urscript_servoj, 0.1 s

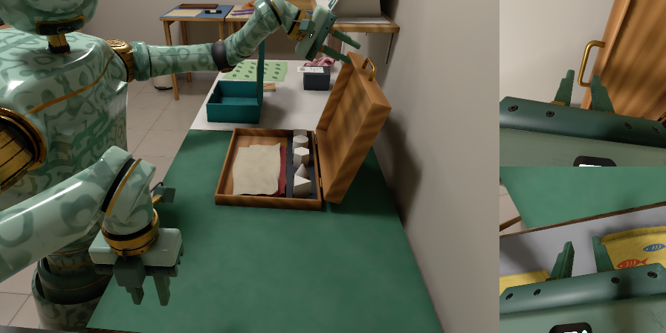R joints 134 82 -112 133 134 -113 -4, 386 -344 909, 1 -1 -100, 100 3 1, 30. L joints 96 33 -51 95 63 -97 -15, 727 202 1125, 91 0 -42, -42 0 -91, 27. Torso joints 199. Base. Camera 571 -647 1360, -9 82 -56, 100 10 -1
servoj([2.3349, 1.4278, -1.9468, 2.3262, 2.3410, -1.9711, -0.0694]) # right
rq_move(185) # right
servoj([1.6814, 0.5702, -0.8956, 1.6572, 1.1003, -1.6927, -0.2639]) # left
rq_move(192) # left
set_torso([0.199])
set_base([0.000, 0.000, 0.0000])

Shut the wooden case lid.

servoj([2.3459, 1.4995, -1.9388, 2.3220, 2.3704, -2.0471, -0.0965]) # right
servoj([1.6789, 0.5652, -0.8976, 1.6436, 1.0872, -1.6763, -0.2737]) # left
set_base([0.000, 0.000, -0.0004])
